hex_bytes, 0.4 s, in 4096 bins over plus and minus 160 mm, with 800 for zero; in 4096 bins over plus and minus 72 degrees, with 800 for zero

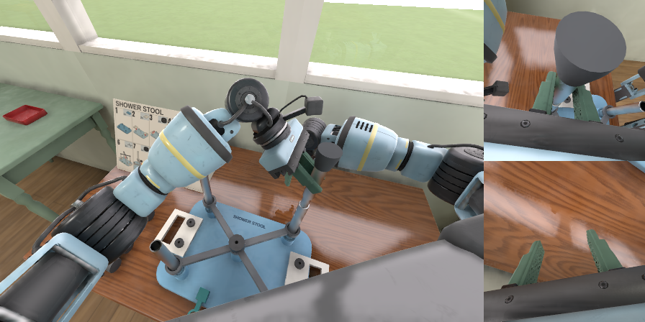R 193 542 405, 2 100 0, -94 2 -34, 60. L 148 308 226, 69 64 -35, -45 -1 -90, 24. Base. Camera 651, 0 74 67, 100 0 0

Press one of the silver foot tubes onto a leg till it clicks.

7F87FC7FE8008008007547D07F9831800800800FFF800800800
